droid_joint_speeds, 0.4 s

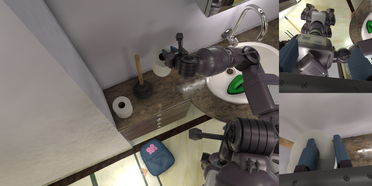R joints 71 75 -30 106 38 -103 -106, 677 -432 437, 63 -55 -54, -70 -71 -9, 31. L joints 160 42 -89 78 -30 106 -104, 385 -53 676, 0 0 -100, 0 -100 0, 94. Torso joints 219. Camera 530 89 1296, 21 -31 -93, -92 -38 -8

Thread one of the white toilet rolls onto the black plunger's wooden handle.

[0.56, -0.22, -0.05, -0.43, 0.12, 0.02, -0.50, 0.73, 0.00, 0.00, 0.00, 0.00, 0.00, 0.00, 0.00, 0.00, 0.000]
